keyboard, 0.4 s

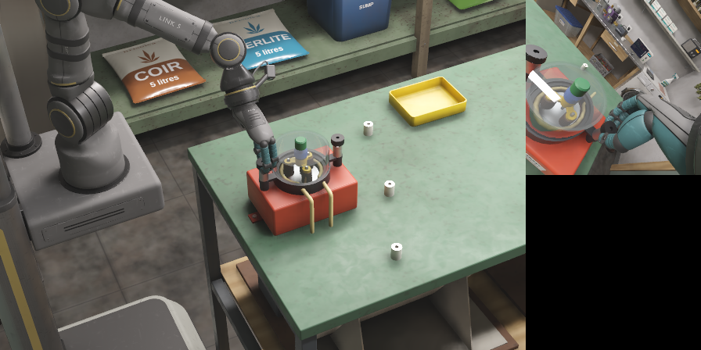R -48 1040 1252, 0 100 0, 41 0 -91, 17, tips 14 24 104, 20 54 105, 5 54 105. Base. Camera 1173, -3 65 76, 100 5 0

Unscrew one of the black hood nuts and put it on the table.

> x15 index 0 1 1
